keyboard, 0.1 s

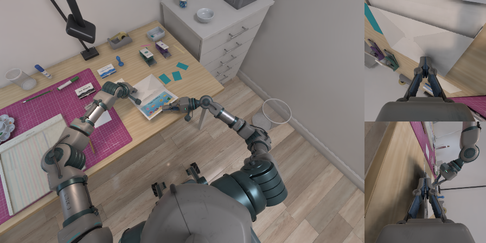R -92 689 372, -98 19 -7, -20 -95 22, 1. L -280 713 503, 12 81 58, -64 51 -58, 0. Base. Camera 738, 0 92 39, 100 0 0

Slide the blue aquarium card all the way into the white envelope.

R> a1 f3 w2 i1 e1 j1 x1
